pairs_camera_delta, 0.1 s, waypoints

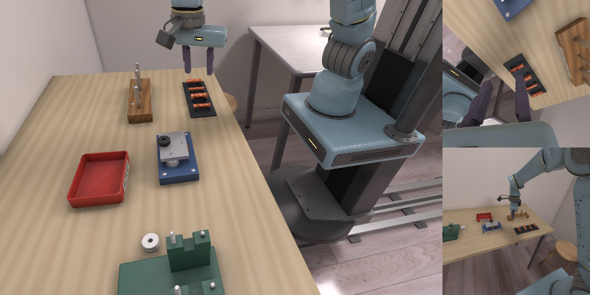R -69 -180 570, -3 77 64, -99 -11 9, 38. Base. Camera 384, 4 -76 -64

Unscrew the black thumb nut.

position x=-23 y=+52 z=-51 rotation rx=-1.0 ry=+22.1 rz=+18.9 | base forward=+1 left=+0 turn_left=+0.0
